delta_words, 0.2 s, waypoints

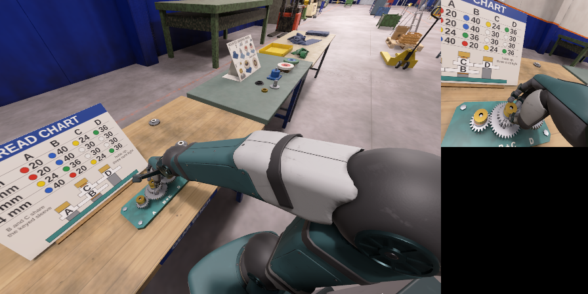R -237 482 322, -36 92 -17, -42 0 91, 15, tips 4 33 122, 23 63 125, 4 62 124. Base. Camera 1447, 0 70 72, 100 0 0

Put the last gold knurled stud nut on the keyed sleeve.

R left 3 up 1 near 1 tipleft 1 open 4t500497500i501503500m500503500
